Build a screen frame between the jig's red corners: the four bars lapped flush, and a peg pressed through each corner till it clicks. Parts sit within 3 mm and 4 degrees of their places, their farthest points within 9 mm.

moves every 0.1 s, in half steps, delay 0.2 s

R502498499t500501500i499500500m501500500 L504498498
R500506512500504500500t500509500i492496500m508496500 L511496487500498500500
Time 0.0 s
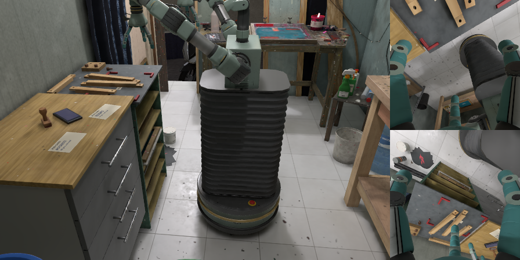C531 R480594703500600500487500401142t500418647i571541647m429541647e519562755 L423606642500600500512500599142t500582647i571459647m429459647e471569595

R497516531500510500500t500512500i490494500m510494500 L523494471500492500500
R491532559500516500500t500511500i491494500m509494500 L538492449500486500500
R487546585500524500500t500508499i491495499m509495499 L555490429500480500500
R483558603500528500500t500506500i491495500m509495500 L565488414500476500500
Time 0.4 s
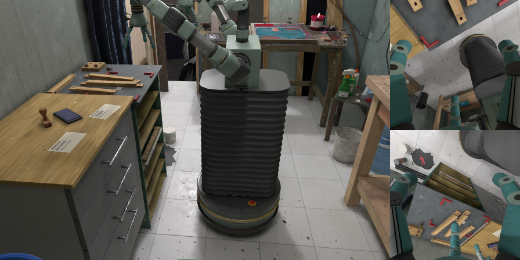C531 R479596707500600500484500401127t500428647i562536647m438536647e519563757 L425606640500600500510500600142t500582647i571459647m429459647e472569593

R479564612500530500500t500505500i491495500m509495500 L572486406500474500500
R478564614503532501500t500506500i490494500m510494500 L573488405500472500500
R479564616503532501500t500507500i490494500m510494500 L574486402500472500500
R481564615503532501500t500508500i490494500m510494500 L574488402500472500500
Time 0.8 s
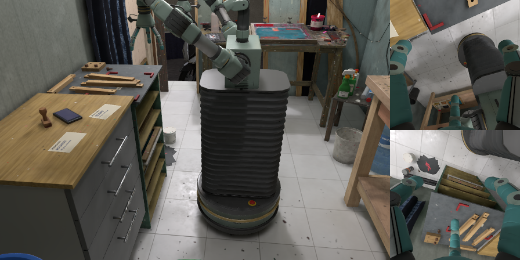C531 R476606725500600499468499405106t500436647i552530647m448530647e523571768 L436604625500600500495500600142t500582647i571459647m429459647e476567575

R481564615500532500500t500508500i490494500m510494500 L574486402502472499500
R479564616500532500500t500508500i491495500m509495500 L574486402501472497500
R479564616500532500500t500508500i496497500m504497500 L574486402499472498500
R479566616503532501500t500508500i497498500m503498500 L574488402499474498500
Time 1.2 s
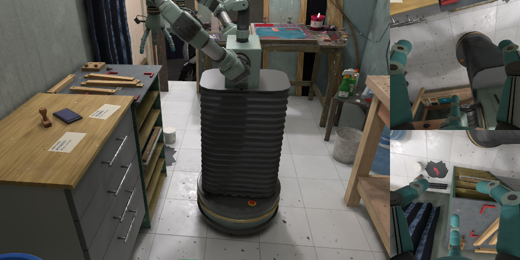C531 R472618745500600499450500413081t500446647i540523647m460523647e528582778 L449602609499600500478499598142t500582647i571459647m429459647e485568556

R480568614503532501500t500501500i497499500m503499500 L574488402500474500500
R481572611503530501500t500506499i489494497m511494497 L574488402500472500500
R482576608503530501500t500504500i499500500m501500500 L574486402499472498500
R482582601503528501500t500505500i502501500m498501500 L572486406499474498500
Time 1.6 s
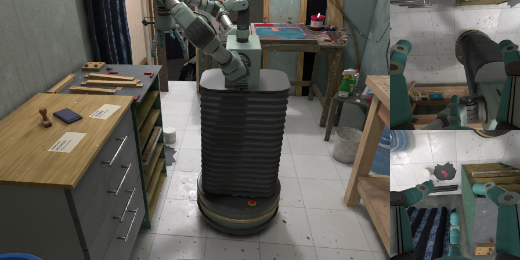C531 R467630766500600499434500425069t500453647i535520647m465520647e532591784 L462600592499600500462499593142t500582647i571459647m429459647e497570541

R484590591501526502500t500503500 L569486410499474498500
R487586568501518502500t500502500 L560490422500478500500
R494576542500512500500 L550492436500482500500e552516467
R497552520 L533494457499488498500e530512479
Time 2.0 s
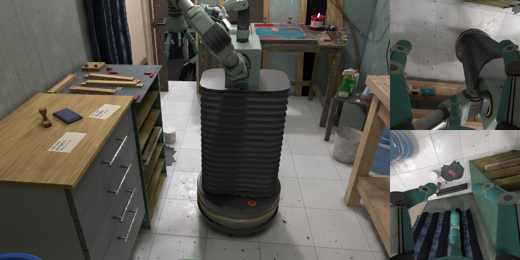C531 R464646783500600500422500437065t500458646i534520646m466520646e533600788 L474598575500600500448500585142t500582647i571459647m429459647e512573529

hold
hold
L502498499498500501500
hold
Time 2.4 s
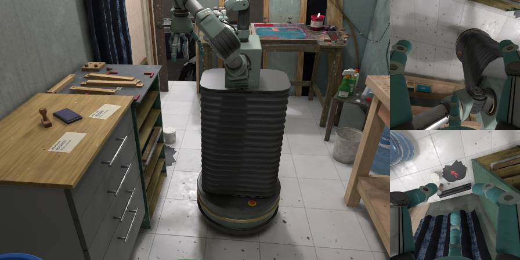C531 R463655788500600500420500440065t500459646i535520646m465520646e532606790 L479597568500600500442500581142t500582647i571459647m429459647e519575524

L504498498
hold
hold
hold
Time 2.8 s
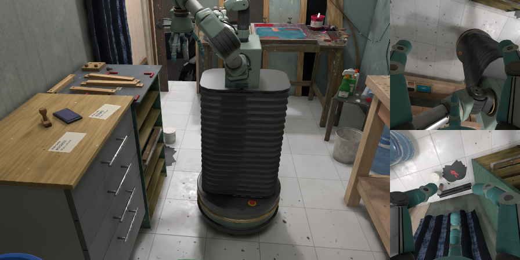C531 R463655788500600500420500440065t500459646i535520646m465520646e533606790 L479597568500600500442500581142t500582647i571459647m429459647e520575524

R504494498
L504498498
hold
hold
hold
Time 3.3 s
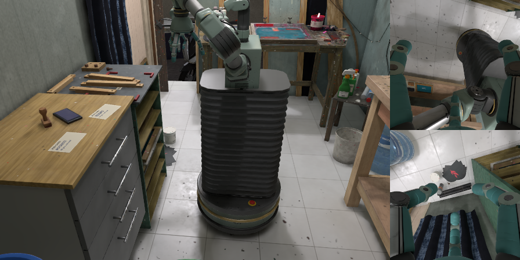C531 R463654788500600500420500440065t500459646i535520646m465520646e533606790 L479597568500600500442500581142t500582647i571459647m429459647e520575524

hold
B501500503
B502501511
B504503523
B507505534
B509506545
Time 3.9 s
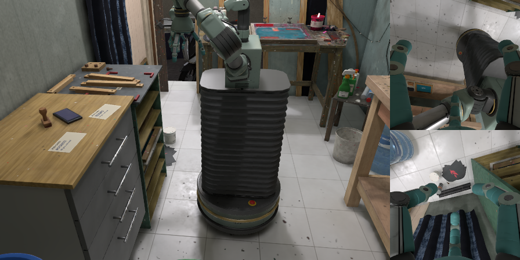C531 R461654786500600500421500439065t500459646i535520646m465520646e530606789 L480597567500600500441500581142t500582647i571459647m429459647e521575523

B511507554
B513508562
B514509568
B514510574
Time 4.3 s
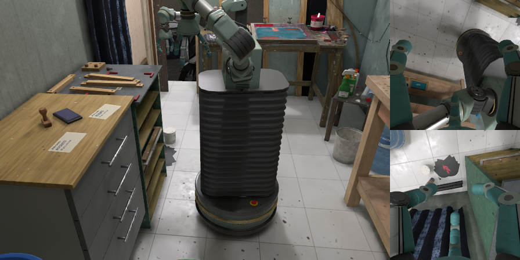C531 R440654770500600500430500429065t500459646i535520646m465520646e509606782 L487597556500600500431500572142t500582647i571459647m429459647e534575518

B515511577
B515511579
B515510578
B515510577
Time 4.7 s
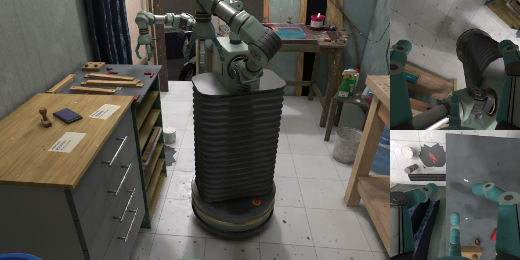C531 R410654738500600500447500415065t500459646i535520646m465520646e474606764 L503597539500600500417500556142t500582647i571459647m429459647e556575511

B515510573
B514509568
B512508561
B510507553
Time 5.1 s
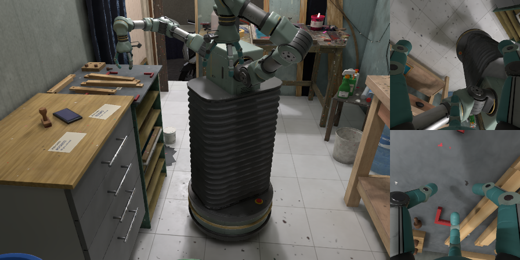C531 R386654697501600500468500405065t500459646i535520646m465520646e443606738 L523597525500600500406500535142t500582647i571459647m429459647e581575511

B508506544
B507504533
B505503522
B502501511
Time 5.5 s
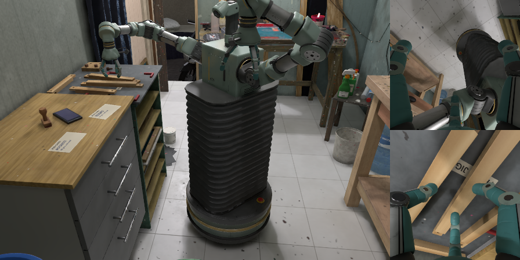C531 R376654666500600500484500401065t500459646i535520646m465520646e425606715 L539597518500600500402500519142t500582647i571459647m429459647e599575514

hold
hold
hold
hold
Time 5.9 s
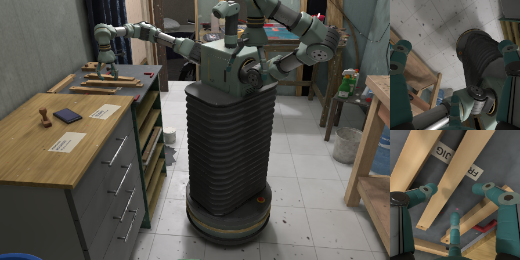C531 R374654657500600500488500401065t500459646i535520646m465520646e421606709 L543597516500600500401500515142t500582647i571459647m429459647e603575515

hold
R498516505500502500500
R498536513501504502500
R497552515
